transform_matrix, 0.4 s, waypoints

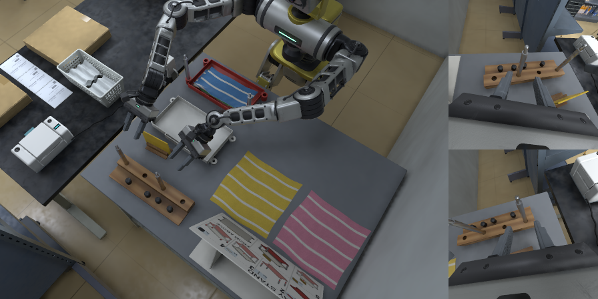R 713 -221 171, 72 2 -70, 3 -100 0, 44. L 692 -22 164, 78 -22 -58, -27 -96 0, 44. Base. Camera 961 428 1236, -34 -30 -89, -65 76 -1
right matrix: 0.695 0.033 0.718 0.713 0.023 -0.999 0.023 -0.221 0.718 0.000 -0.696 0.171; gripper: 0.044
left matrix: 0.563 -0.271 0.781 0.692 -0.156 -0.963 -0.222 -0.022 0.812 0.003 -0.584 0.164; gripper: 0.044
base: 0.000 0.000 0.000

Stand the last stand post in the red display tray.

right matrix: 0.694 0.033 0.719 0.712 0.023 -0.999 0.024 -0.221 0.720 0.000 -0.694 0.172
left matrix: 0.561 -0.271 0.782 0.691 -0.156 -0.962 -0.222 -0.022 0.813 0.003 -0.583 0.165
base: 0.026 0.000 -0.002
